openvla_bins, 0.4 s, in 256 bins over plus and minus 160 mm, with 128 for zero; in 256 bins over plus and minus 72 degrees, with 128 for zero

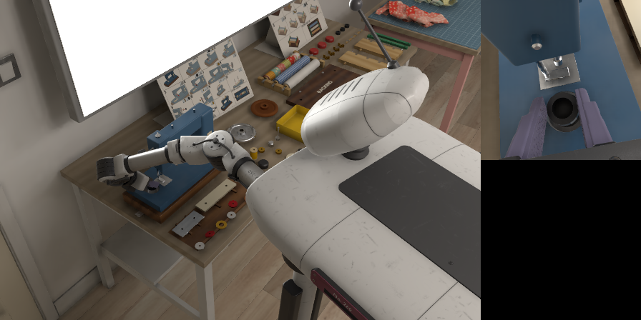R -299 73 1673, 41 20 89, 80 40 -45, 31. Base. Camera 1266, 0 -75 -66

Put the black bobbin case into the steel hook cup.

129 137 136 128 128 128 64 128 128 128
